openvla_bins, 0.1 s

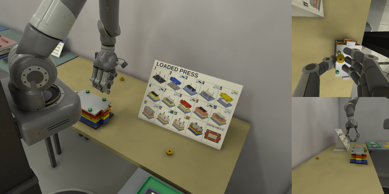R -191 -50 1117, -14 87 48, -49 36 -79, 23, tips 0 -23 176, 30 17 177, 0 23 179, -30 16 177. Base. Camera 794, 7 -81 -58

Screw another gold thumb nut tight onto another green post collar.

126 130 130 128 127 126 12 128 131 126 128 127 127 128 127 127 128 127 127 128 128 128
